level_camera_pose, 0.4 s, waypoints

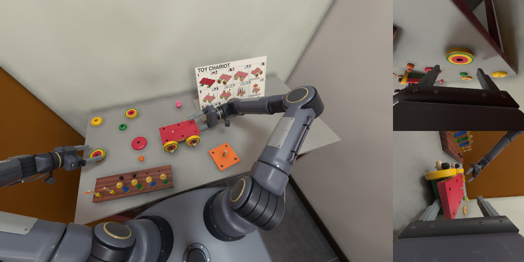R -12 594 451, -92 22 -34, -24 -97 2, 90. L -483 620 306, 39 71 59, -83 0 55, 91. Base. Camera 669, 0 82 57, 100 0 0
R497648363408522466476403502090 L379655326539571559417500555091 B500500500

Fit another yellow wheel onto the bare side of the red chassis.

R494648362
